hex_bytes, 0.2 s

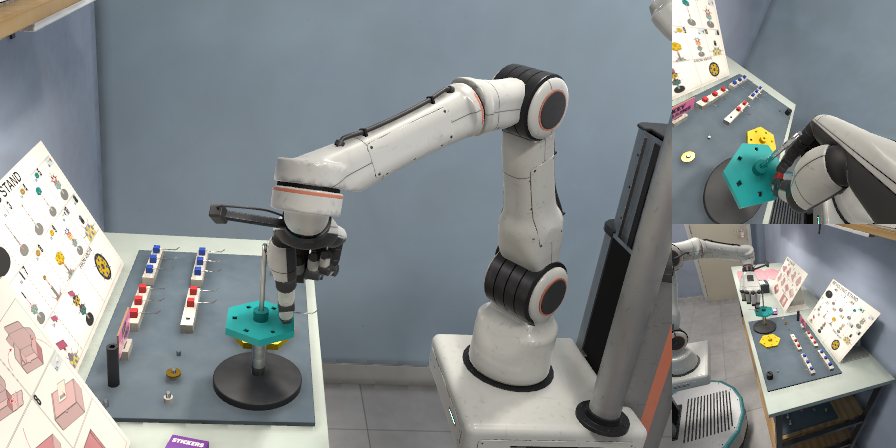R -26 565 972, 0 100 4, 1 -4 100, 2, tips 21 48 176, 23 78 178, 9 65 90, -15 61 79, -31 59 72. Base. Camera 721, 4 40 92, 100 -9 0

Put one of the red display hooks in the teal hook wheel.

80381982A7F980175AFFF800800800800800800800800800800800800800800800800800800
